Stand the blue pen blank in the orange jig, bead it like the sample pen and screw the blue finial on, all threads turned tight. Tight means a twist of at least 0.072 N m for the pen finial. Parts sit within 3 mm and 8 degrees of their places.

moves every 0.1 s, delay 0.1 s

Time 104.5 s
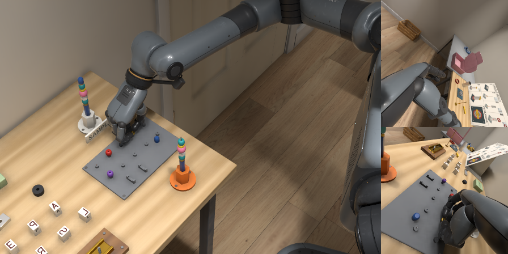C551 R465771468501600504433504426000t518534607i525556609m506544573r487540565e560712520 L512688304415526546534461585096t517513622i529394623m506393625r482393621e605744312

R509477491500502500500m500500497r500500497
R516470483500503500500m500500497r500500497
R521466477500504500500t501505498m500500497r500500497
R524464475500505500500m500500497r500500497e507484509
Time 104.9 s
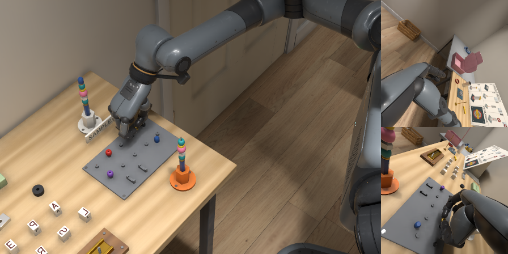C551 R468762464501600504431504428000t517535608i525555608m506544569r487540561e562709523 L512688304415526546534461585096t517513622i529394623m506393625r482393621e605744312

R525464474500505500500e505483507
R525464474500505499500m500500497r500501498
R525464474499505499500
R525464474500504500500
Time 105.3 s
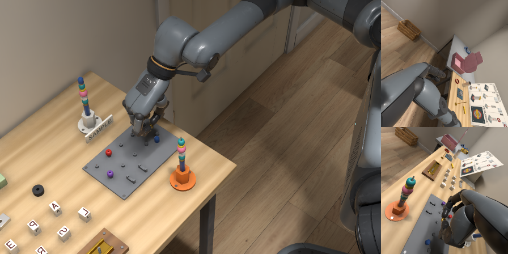C551 R477749455501600504427504432000t517535608i525555608m506544566r487540558e564702526 L512688304415526546534461585096t517513622i529394623m506393625r482393621e605743312

R526465473500504500500m500501499r500501499
R526468473500505499500
R522480476500505499500
R517492481500504499500
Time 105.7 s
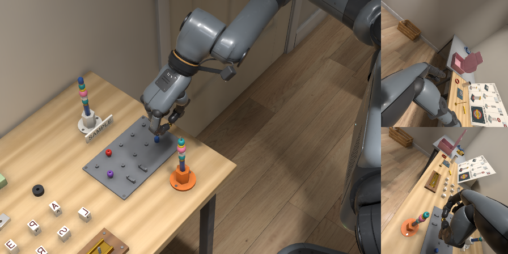C551 R490732442502600504421504438000t517535608i525555609m506544564r487542557e563697526 L512688304415526546534461585096t517513622i529394623m506393625r482393621e605744312

R510499490
hold
hold
hold
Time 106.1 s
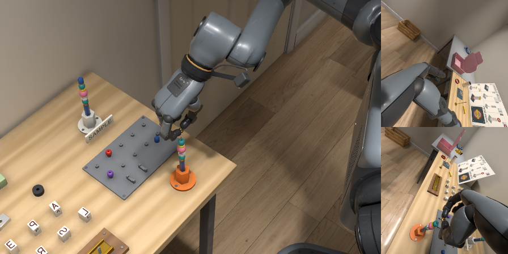C551 R495730437503600504419504441000t517535608i525555609m506545564r487542557e561697525 L512688304415526546534461585096t517513622i529394623m506393625r482393621e605744312

R499505500498500501500
R499510500496500502500
R499512500497500502500
R500511500
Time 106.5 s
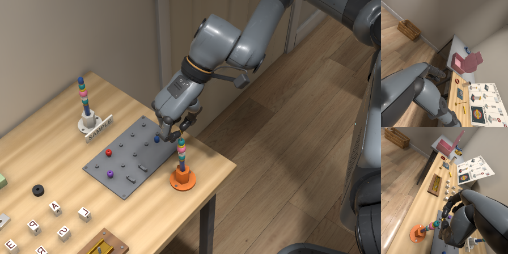C551 R494732437501600501419502441000t517535608i525555609m506545564r487542557e563699526 L512688304415526546534461585096t517513622i529394623m506393625r482393621e605744312

R501510500499500501500
R501509500
R501506500
hold
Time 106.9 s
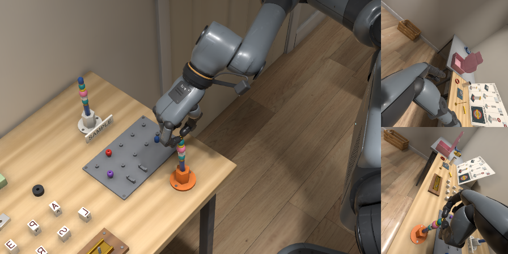C551 R494736437500600499419500441000t517535608i525555609m506545564r487542557e564701526 L512688304415526546534461585096t517513622i529394623m506393625r482393621e605744312

hold
Rt501503499i500497499r500501500
Rt501501500i500499500r500501500
Rt500499500i500501500r500499500
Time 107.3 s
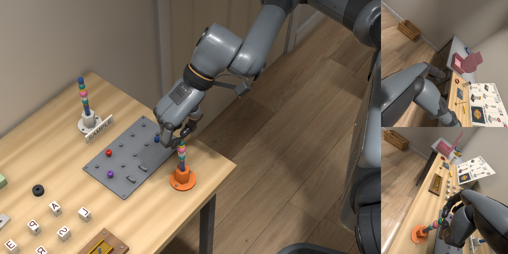C551 R495737437500600499419499441000t517535608i525556609m506545564r486542557e564702526 L512688304415526546534461585096t517513622i529394623m506393625r482393621e605744312

Rt500498500r500499500
Rt500497500i500502500
Rt500497500i500503500
Rt500495500i501507500m500499503r500499503
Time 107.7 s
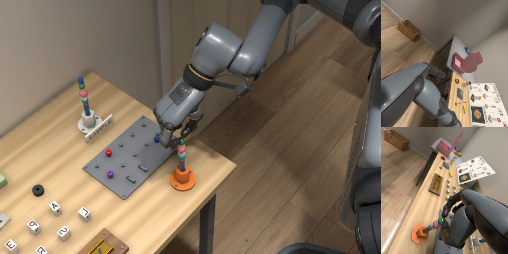C551 R495737437500600499419500441001t517533608i525557609m506545564r487542557e564702526 L512688304415526546534461585096t517513622i529394623m506393625r482393621e605744312

R500500500m500499507r500499505
Rt500498500m500499507r500499505
Rm500500506r500499506
R500498500m500500504r500500505
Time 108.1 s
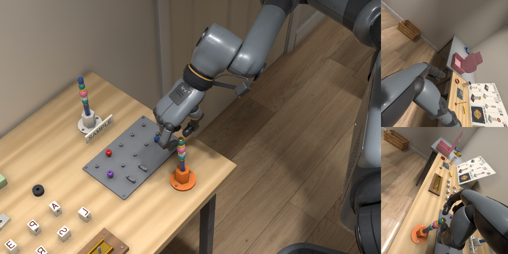C551 R495737437500600499419499441008t517529608i525563609m506543570r487541561e564702526 L512688304415526546534461585096t517513622i529394623m506393625r482393621e605744312

R500488501m500501503e499489501
R498481505r500500502e500485502
R491491517m500500501e506494504
R484508529m500500501e512501507
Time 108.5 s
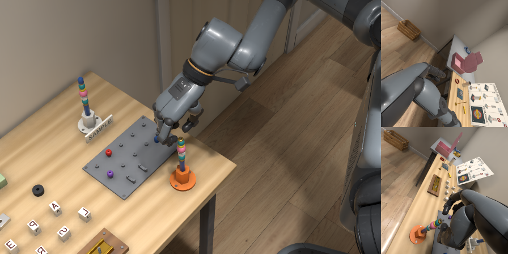C551 R494733437500600499419499441009t517529608i525564609m506544574r487540566e564698527 L512688304415526546534461585096t517513622i529394623m506393625r482393621e605744312

R482526533
R484535530
R486539526501500500500
R487540524
